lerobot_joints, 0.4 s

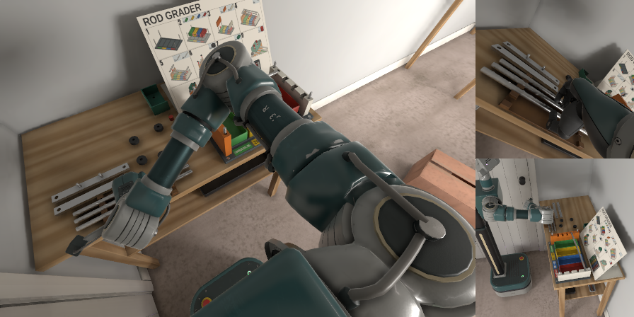R joints 83 10 -117 119 -156 94 -58, 436 87 21, 23 0 -97, 97 0 23, 9, tips 17 30 107, 18 64 108, 6 44 74, -10 40 66, -21 39 60. Torso joints 638. Base. Head -32 59. Camera 111 -38 564, 44 -28 -85, -53 -85 0
{"j1.pos": 82.9, "j2.pos": 9.7, "j3.pos": -117.3, "j4.pos": 118.9, "j5.pos": -155.6, "j6.pos": 94.3, "j7.pos": -58.1, "grip.pos": 9, "thumb_x.pos": 17.3, "thumb_y.pos": 30.2, "thumb_z.pos": 106.7, "index_x.pos": 18.0, "index_y.pos": 63.7, "index_z.pos": 108.1, "middle_x.pos": 6.3, "middle_y.pos": 43.7, "middle_z.pos": 74.4, "ring_x.pos": -9.8, "ring_y.pos": 39.8, "ring_z.pos": 66.4, "little_x.pos": -21.0, "little_y.pos": 39.4, "little_z.pos": 59.9, "t1.pos": 637.8, "forward.pos": 0.0, "left.pos": 0.0, "turn_left.pos": 0.0, "pan.pos": -32.0, "tilt.pos": 58.6}

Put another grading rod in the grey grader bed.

{"j1.pos": 81.3, "j2.pos": 9.2, "j3.pos": -119.1, "j4.pos": 116.8, "j5.pos": -157.4, "j6.pos": 92.7, "j7.pos": -57.6, "grip.pos": 9, "thumb_x.pos": 17.3, "thumb_y.pos": 30.2, "thumb_z.pos": 106.7, "index_x.pos": 17.3, "index_y.pos": 62.8, "index_z.pos": 107.6, "middle_x.pos": 6.3, "middle_y.pos": 43.8, "middle_z.pos": 74.2, "ring_x.pos": -9.8, "ring_y.pos": 39.8, "ring_z.pos": 66.4, "little_x.pos": -20.7, "little_y.pos": 39.4, "little_z.pos": 60.0, "t1.pos": 637.8, "forward.pos": 0.0, "left.pos": 0.0, "turn_left.pos": 0.0, "pan.pos": -32.0, "tilt.pos": 58.6}
